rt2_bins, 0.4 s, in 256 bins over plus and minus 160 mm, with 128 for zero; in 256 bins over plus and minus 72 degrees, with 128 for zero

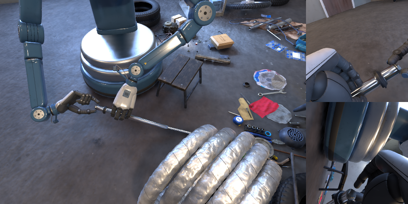R 466 -173 168, 28 93 -24, -90 34 26, 18, tips 21 39 177, 22 95 178, 9 62 105, -14 57 93, -30 55 85. L 505 -57 134, -6 -37 -93, -94 32 -7, 23, tips 22 -44 177, 29 -89 178, 6 -88 178, -18 -88 173, -40 -87 155. Camera 1190 78 1002, -64 8 -77, 15 99 -3

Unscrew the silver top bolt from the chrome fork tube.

0 128 128 128 128 128 128 235 128 132 128 128 124 127 128 128 128 128 128 128 128 128 128 128 128 128 128 128 128 240 128 128 128 128 128 128 128 128 128 128 128 128 128 128 128
